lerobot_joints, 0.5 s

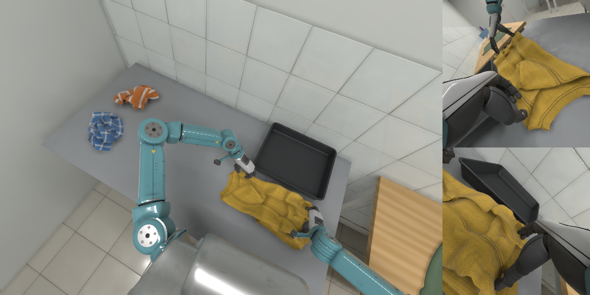R joints 122 43 -116 128 52 -65 87, 509 -138 839, 0 0 -100, 99 17 0, 96, tips 15 -13 123, 21 110 122, 4 107 125. L joints 120 53 -119 103 -57 42 133, 521 184 825, 0 0 -100, -21 98 0, 27, tips 15 -26 124, 21 -68 125, 4 -68 125. Torso joints 169. Base. Camera 158 97 1692, 41 25 -88, 63 -77 7
{"right_j1.pos": 121.9, "right_j2.pos": 43.4, "right_j3.pos": -115.6, "right_j4.pos": 128.3, "right_j5.pos": 51.9, "right_j6.pos": -64.8, "right_j7.pos": 87.4, "right_grip.pos": 100, "right_thumb_x.pos": 15.2, "right_thumb_y.pos": -12.8, "right_thumb_z.pos": 122.8, "right_index_x.pos": 21.3, "right_index_y.pos": 110.5, "right_index_z.pos": 122.2, "right_middle_x.pos": 3.9, "right_middle_y.pos": 106.6, "right_middle_z.pos": 124.8, "left_j1.pos": 120.5, "left_j2.pos": 52.5, "left_j3.pos": -119.2, "left_j4.pos": 103.0, "left_j5.pos": -57.0, "left_j6.pos": 42.0, "left_j7.pos": 133.4, "left_grip.pos": 28, "left_thumb_x.pos": 14.9, "left_thumb_y.pos": -26.1, "left_thumb_z.pos": 124.0, "left_index_x.pos": 21.0, "left_index_y.pos": -67.8, "left_index_z.pos": 125.5, "left_middle_x.pos": 3.7, "left_middle_y.pos": -67.6, "left_middle_z.pos": 125.0, "t1.pos": 168.9, "forward.pos": 0.0, "left.pos": 0.0, "turn_left.pos": 0.0}

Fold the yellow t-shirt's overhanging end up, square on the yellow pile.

{"right_j1.pos": 121.9, "right_j2.pos": 43.4, "right_j3.pos": -115.6, "right_j4.pos": 128.2, "right_j5.pos": 51.9, "right_j6.pos": -64.7, "right_j7.pos": 87.3, "right_grip.pos": 100, "right_thumb_x.pos": 15.2, "right_thumb_y.pos": -11.9, "right_thumb_z.pos": 123.2, "right_index_x.pos": 21.2, "right_index_y.pos": 101.7, "right_index_z.pos": 124.4, "right_middle_x.pos": 3.9, "right_middle_y.pos": 105.7, "right_middle_z.pos": 124.9, "left_j1.pos": 119.1, "left_j2.pos": 51.3, "left_j3.pos": -118.9, "left_j4.pos": 101.5, "left_j5.pos": -56.7, "left_j6.pos": 41.4, "left_j7.pos": 132.5, "left_grip.pos": 28, "left_thumb_x.pos": 15.0, "left_thumb_y.pos": -25.9, "left_thumb_z.pos": 124.1, "left_index_x.pos": 20.9, "left_index_y.pos": -67.9, "left_index_z.pos": 125.5, "left_middle_x.pos": 3.7, "left_middle_y.pos": -67.7, "left_middle_z.pos": 124.9, "t1.pos": 168.9, "forward.pos": -0.1, "left.pos": 0.1, "turn_left.pos": 0.0}
